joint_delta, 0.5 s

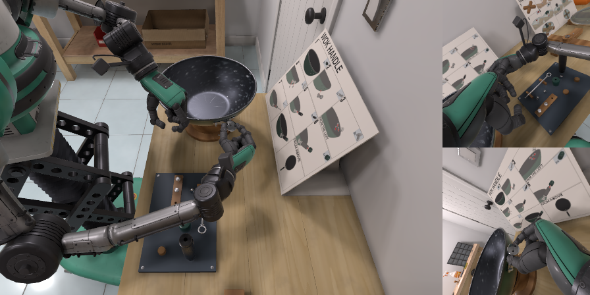R joints 3 26 4 97 101 -54 26, 495 -174 155, 3 100 0, 97 -3 -24, 11, tips 16 29 124, 16 64 126, 7 45 63, -10 43 56, -22 42 51. L joints 59 17 -72 118 39 -75 57, 341 -156 177, -13 -23 -96, -79 61 -4, 8, tips 18 -31 106, 18 -64 108, 6 -44 74, -10 -40 66, -22 -39 59. Torso joints 304. Base. Camera 341 -603 646, 17 60 -78, 96 -29 -1

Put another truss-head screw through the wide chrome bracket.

R500499500499500500499489t504537483i507464481m500500500r500500500l501499501 L522352359335423534418499t500500499i500500500m500500499r500499499l500500500 B500500500
